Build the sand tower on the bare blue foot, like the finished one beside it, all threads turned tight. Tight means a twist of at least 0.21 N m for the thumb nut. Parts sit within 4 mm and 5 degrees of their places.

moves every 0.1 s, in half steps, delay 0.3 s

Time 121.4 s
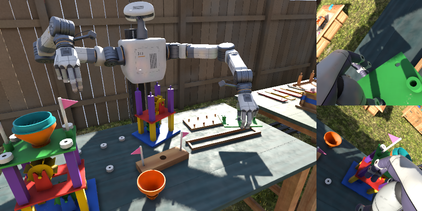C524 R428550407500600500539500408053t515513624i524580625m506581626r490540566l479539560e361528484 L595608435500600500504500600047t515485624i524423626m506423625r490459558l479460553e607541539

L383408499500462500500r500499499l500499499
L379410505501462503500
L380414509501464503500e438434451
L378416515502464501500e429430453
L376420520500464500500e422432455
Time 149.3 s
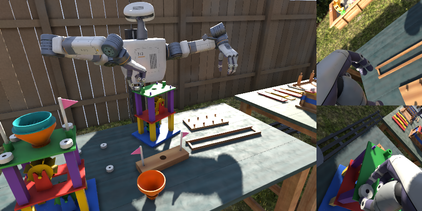C524 R476568457499600500587501549012t514527624i515564625m506544568r490540560l479540554e382519467 L592560493500600500461500592060t515491624i524416625m506416625r490460566l478460559e614531591

R499500502499592497500
R502500501500590500500t503514497m500501498r500501499l500501499
R502500501500590500500e517472499
R502500501500592500500e530490478
R500500500500598500500r499501499l500500499e547504458
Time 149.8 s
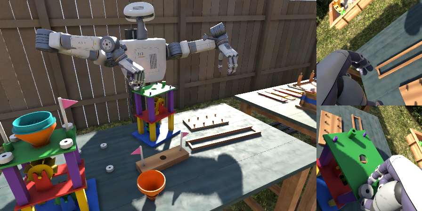C524 R475568457500600500594500467012t515527624i515564625m506544564r490541558l478541552e371514477 L592560493500600500461500592060t515491624i524416625m506416625r490460566l478460559e614531591

R501500498500606500500e574484450
R501500498500616500500
R503500499500622500500e626428466
R502500501499624502500e638416482
R500500500499626502500
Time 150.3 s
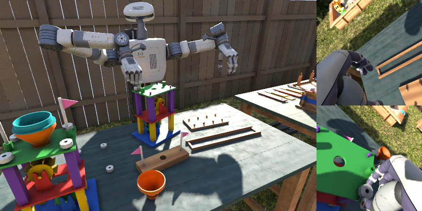C524 R475568457500600501541501409013t515527624i515564625m506545563r490542556l478542551e380511472 L592560493500600500461500592060t515491624i524416625m506416625r490460566l478460559e614531591

R500500500499628502500e628448493
R500500500499628502500e615450508
R500500500501628503500e603452519
R500500500500626500500e587458525
R500498500500588500500
